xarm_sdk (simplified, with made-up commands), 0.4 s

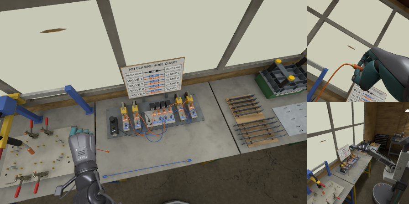R 712 354 610, 72 21 -66, 68 -1 73, 0, tips 18 36 103, 19 60 105, 7 33 70, -8 29 64, -17 31 56. Base. Camera 496 102 1165, 47 -7 -88, -19 -98 -2
arm.set_servo_cartesian([712.0, 354.0, 609.9, 132.2, -8.4, 98.7])
arm.set_gripper_position(0)
arm.move_thumb(18.1, 36.0, 103.5)
arm.move_index(18.6, 59.7, 104.7)
arm.move_middle(6.8, 32.5, 69.7)
arm.move_ring(-7.7, 29.0, 64.2)
arm.move_little(-16.8, 30.8, 56.3)
base.move(0.0, 0.0, 0.0)

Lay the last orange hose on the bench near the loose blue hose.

arm.set_servo_cartesian([711.1, 312.6, 584.7, 134.9, -8.4, 98.3])
arm.set_gripper_position(4)
arm.move_thumb(18.0, 39.2, 100.8)
arm.move_index(19.8, 53.7, 101.5)
arm.move_middle(6.8, 32.6, 69.6)
arm.move_ring(-7.9, 29.1, 63.3)
arm.move_little(-16.7, 31.0, 56.4)
base.move(-0.1, 0.1, 0.0)
